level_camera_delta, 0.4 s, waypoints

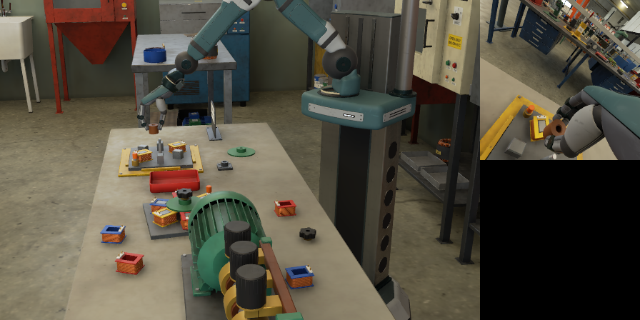R -290 543 1879, -1 100 -9, -100 0 5, 24, tips 15 26 124, 21 65 125, 3 66 125. Base. Camera 681, 0 33 94, 100 1 0

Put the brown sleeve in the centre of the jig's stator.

R514521536500506500485t501516496i499490497m500494498 B500500500
